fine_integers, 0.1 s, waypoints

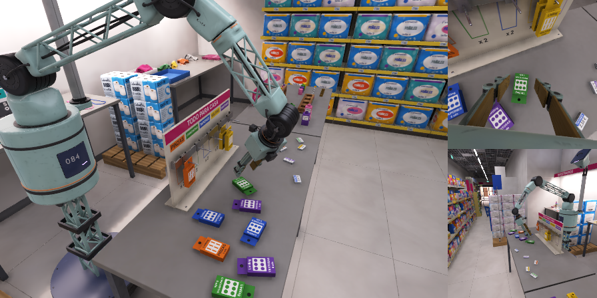R 783 295 963, -44 30 -85, 55 84 0, 74. Base. Camera 1067 -562 1574, -36 79 -50, 91 41 -1
78290,29475,96284,-7440,-24888,-2199,7429,0,0,0

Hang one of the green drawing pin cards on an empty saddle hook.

78290,29475,94284,-7428,-24913,-2169,7430,1,-2,-1
